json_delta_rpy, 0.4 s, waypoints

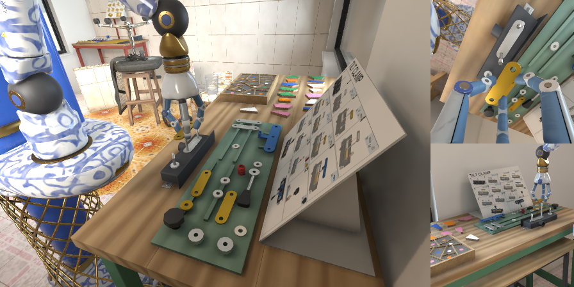R 429 97 979, 0 0 -100, 100 5 0, 40, tips 0 -20 147, 27 17 146, -27 17 145. Base. Camera 704 -356 1246, -34 79 -52, 93 36 -6

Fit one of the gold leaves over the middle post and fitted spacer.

{"arm": {"position": {"x": -5.5, "y": -2.1, "z": 1.0}, "rotation": {"roll": 0.0, "pitch": 0.0, "yaw": -2.7}, "grip": 0.17, "thumb": {"thumb_x": 0.0, "thumb_y": 9.5, "thumb_z": -4.2}, "index": {"index_x": -5.9, "index_y": -5.0, "index_z": -2.0}, "middle": {"middle_x": 5.0, "middle_y": -4.9, "middle_z": -2.0}}, "base": {"forward": 0.1, "left": -0.1, "turn_left": 0.0}}
